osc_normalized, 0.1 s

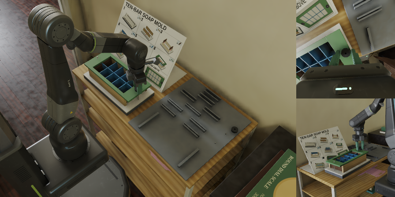R 423 -30 834, 0 0 -100, -34 -94 0, 37. Base. Camera -101 -710 1824, 41 47 -78, 75 -66 0

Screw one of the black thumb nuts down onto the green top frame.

[0.000, 0.000, 0.000, 0.000, 0.000, 0.000, 1.00, 0.000, 0.000, 0.000]
